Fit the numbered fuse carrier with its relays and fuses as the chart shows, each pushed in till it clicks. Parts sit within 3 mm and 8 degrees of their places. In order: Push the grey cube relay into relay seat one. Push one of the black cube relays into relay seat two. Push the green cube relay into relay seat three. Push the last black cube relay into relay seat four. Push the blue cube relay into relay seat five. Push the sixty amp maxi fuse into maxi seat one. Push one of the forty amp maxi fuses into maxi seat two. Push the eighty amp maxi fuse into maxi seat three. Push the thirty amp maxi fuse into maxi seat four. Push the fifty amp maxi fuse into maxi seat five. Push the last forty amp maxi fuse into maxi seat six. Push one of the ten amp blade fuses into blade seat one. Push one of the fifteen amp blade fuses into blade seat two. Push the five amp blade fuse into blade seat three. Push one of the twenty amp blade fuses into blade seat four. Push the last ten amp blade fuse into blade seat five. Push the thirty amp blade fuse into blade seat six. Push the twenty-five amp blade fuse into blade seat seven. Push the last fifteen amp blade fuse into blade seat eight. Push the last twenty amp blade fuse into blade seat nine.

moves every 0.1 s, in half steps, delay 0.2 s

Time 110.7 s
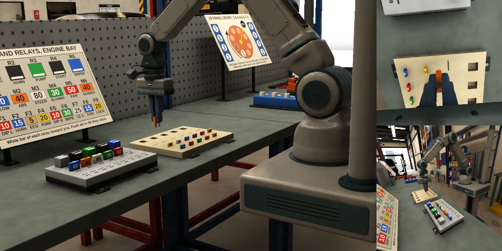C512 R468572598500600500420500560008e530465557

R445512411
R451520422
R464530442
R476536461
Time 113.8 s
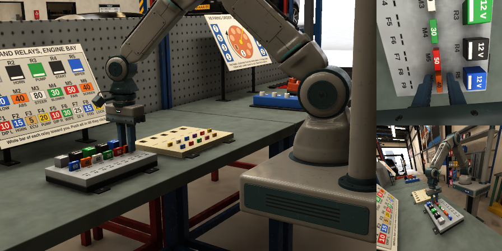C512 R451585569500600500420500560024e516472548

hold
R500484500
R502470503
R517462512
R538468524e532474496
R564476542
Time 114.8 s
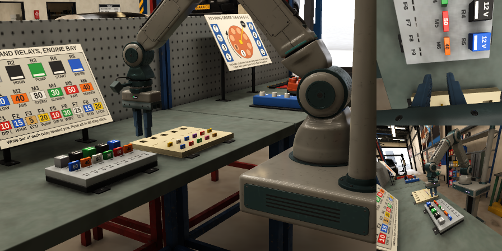C512 R464577578500600500420500560024e526465549

R597504565
R590512560
R576520551
R558530537
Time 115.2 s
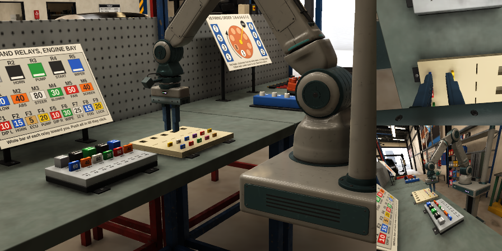C512 R483577592500600500420500560021e536460554

R539536526
R522534513
R510528507
R502516503
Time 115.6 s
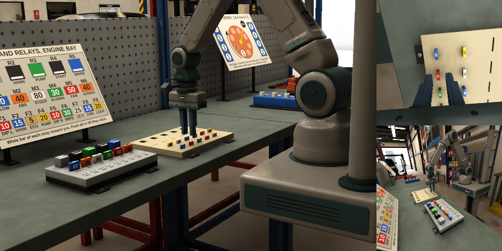C512 R494583599500600500420500560021e540460558

hold
hold
hold
hold
R499510498
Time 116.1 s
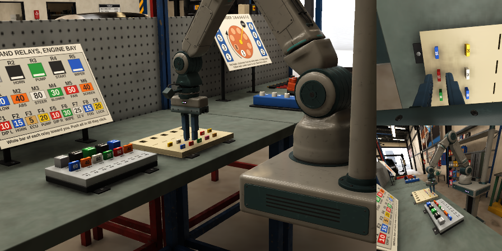C512 R495586599500600500420500560021e539462560

R499520498
R500524500
R500518500
R502510499
R500506500
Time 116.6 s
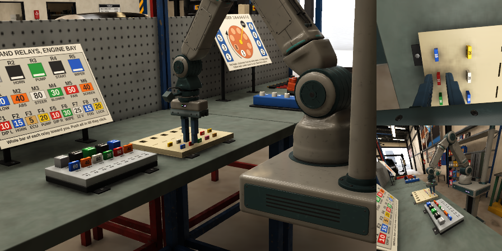C512 R495589599500600500420500560021e537463562

hold
hold
hold
R500498500500500500486
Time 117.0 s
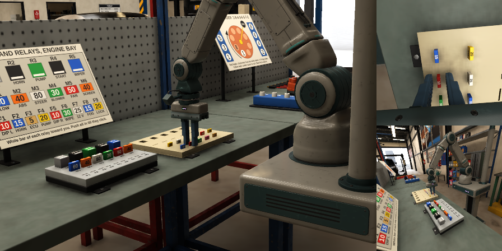C512 R495591599500600500420500560021e536464562

hold
hold
R500500500
hold
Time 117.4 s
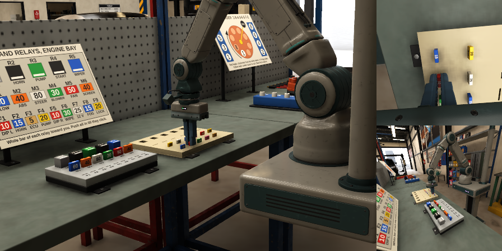C512 R495591599500600500420500560005e537464562

hold
R500476500500500500497
R499452498
R494434492
R487434482
R468444464
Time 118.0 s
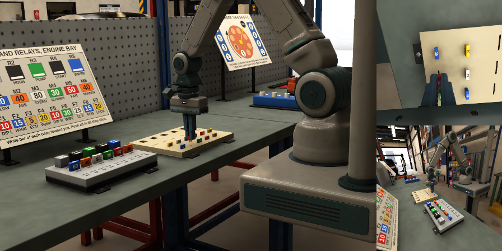C512 R495585599500600500420500560004e539462560

R453460445
R439478429
R431490419
R429496416e466504465
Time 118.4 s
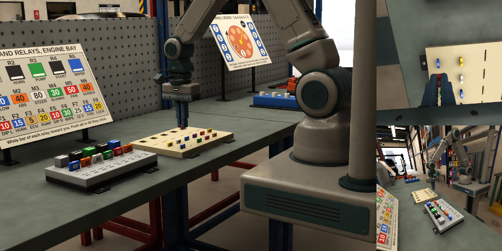C512 R488574591500600500420500560004e542457553

R429500416
R429500416
R429500416
R429500416
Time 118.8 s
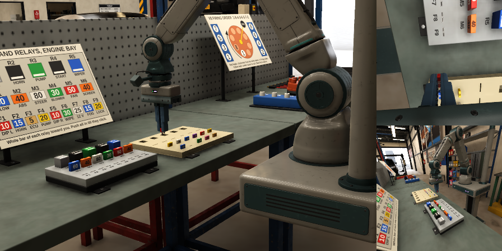C512 R474574573500600500420500560004e536458546

R427500417
R427502417
R429500416
R431500415
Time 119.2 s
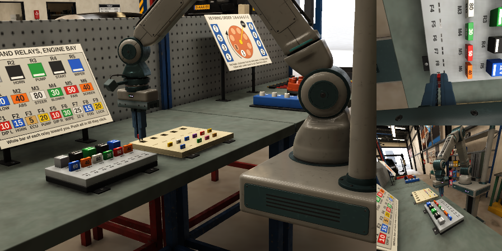C512 R460574556500600500420500560004e528461541

R429500416
R427502417
R430506417
R436512425
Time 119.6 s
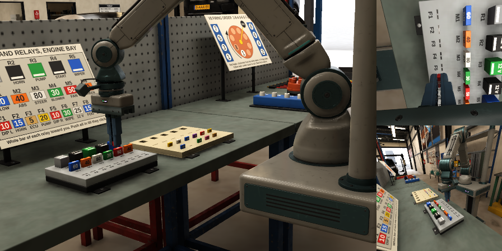C512 R446574539500600500420500560004e520465535

R446520435
R458530451
R472536466
R484534482
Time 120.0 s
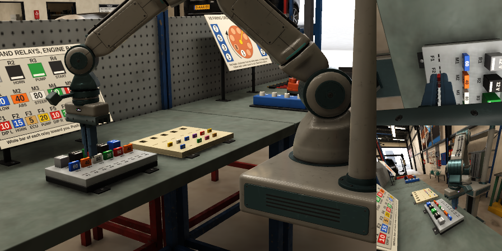C512 R434577524500600500420501560004e511473529

R492526493
R499516498
hold
hold
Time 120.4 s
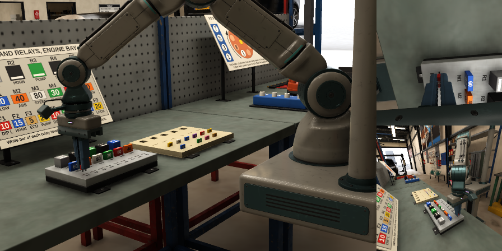C512 R431583521500600500420500560004e506478527

hold
R501500502
R502500503
R502502503
R501504502
R500508500
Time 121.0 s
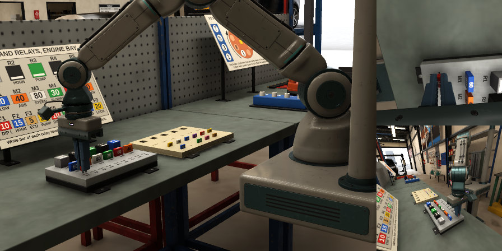C512 R431583521500600500420500560004e506478527

R500512500e496506491
R500514500
R500516500
R500518500
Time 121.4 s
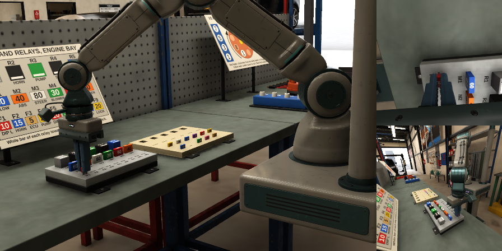C512 R431584521500600499420500560004e505479526

R500522500
R500522500502500499500
R500518500
R500506500
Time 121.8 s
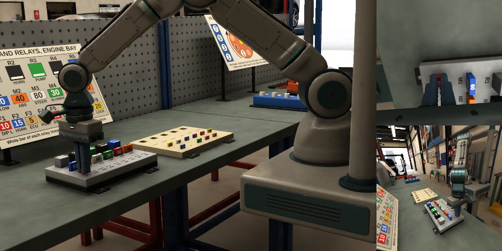C512 R431585521500600500420500560004e505479526

R500500500
R500498500
hold
hold
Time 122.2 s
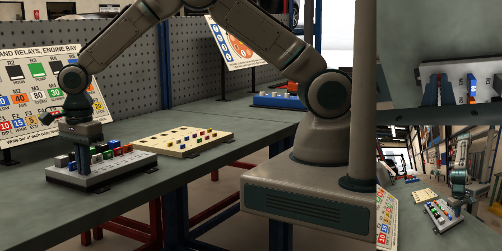C512 R431586521500600500420500560004e505479525

R501498502500500500516
hold
hold
hold
hold
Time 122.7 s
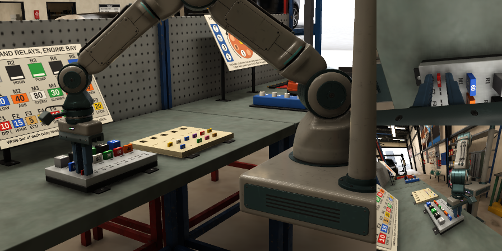C512 R431586521500600500420500560020e505479526

hold
R500486500
R501472502
R514462515
R530462533
R550470560
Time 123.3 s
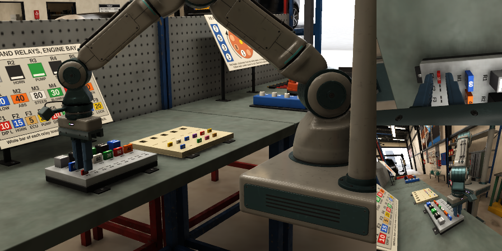C512 R431582522500600500420500560020e506478526

R566478578
R577488589
R579492591
R579496591
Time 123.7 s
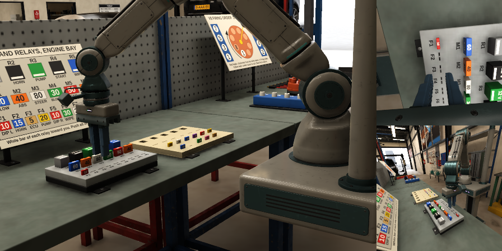C512 R442577534500600500420500560020e513471531

R579498591
R579500591
R576500591
R576500591
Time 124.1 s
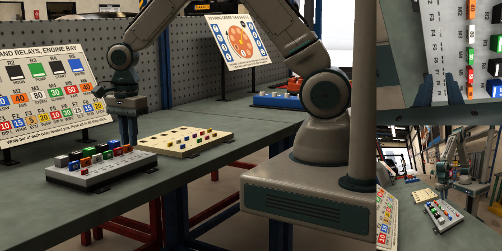C512 R457576553500600500420500560020e524463539

R577500589
R579500591
R577504589
R570512583500500500500
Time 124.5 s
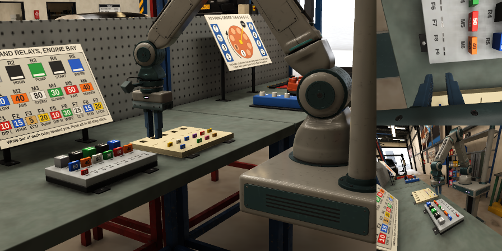C512 R472576571500600500420500560020e532460546

R560520570
R544530552e501508524
R532536536
R517534520
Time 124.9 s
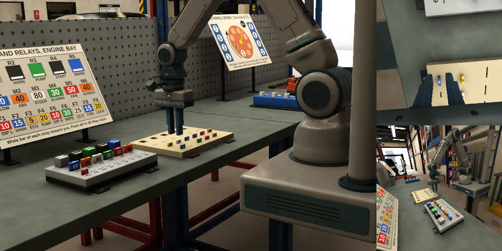C512 R485579587500600500420500560020e538459552

R507528510
R502516503500500500500
hold
hold
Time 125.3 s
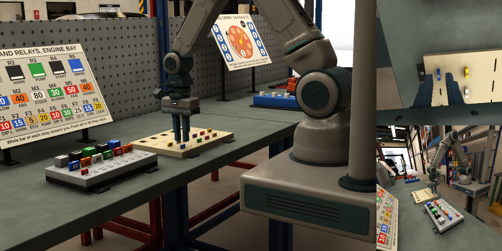C512 R488586591500600500420500560020e536461556

hold
hold
R500512500
R500522500
R499524498
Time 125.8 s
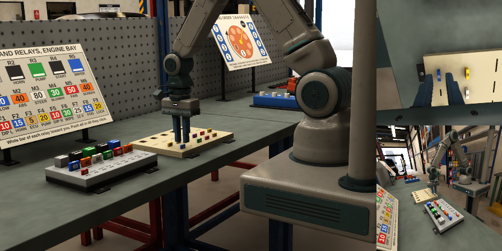C512 R489586591500600500420500560020e536461557

R499516498
R502510499
hold
hold
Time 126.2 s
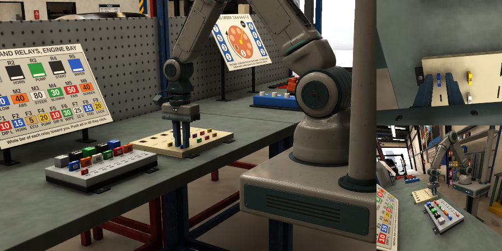C512 R488590590500600500420500560020e534463558

R500500500
R500500500500500500487
hold
hold
R500500500500500500497
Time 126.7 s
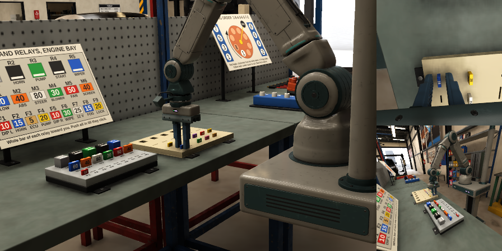C512 R489591591500600500420500560011e534463558

hold
hold
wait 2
R500476500
R499452498
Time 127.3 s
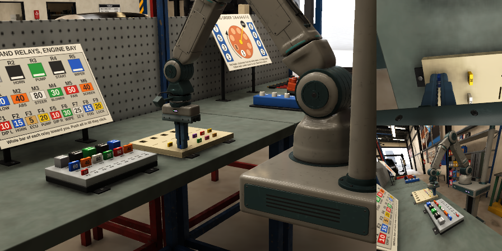C512 R489591591500600500420500560004e534463558

R492434493
R485434484
R467446462
R448460441
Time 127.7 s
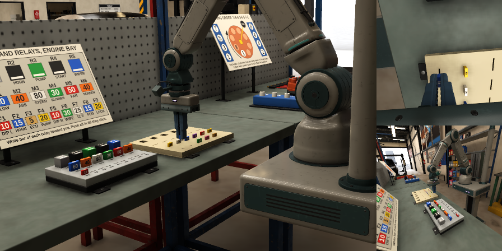C512 R488581590500600500420500560004e537460555

R434478422
R426490415
R424496412
R423500411
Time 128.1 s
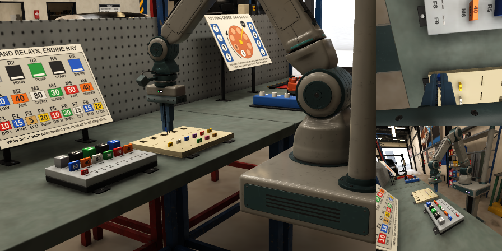C512 R477574577500600500420500560004e538458549

R423500411
R423500411
R424500412e452522463
R424502412
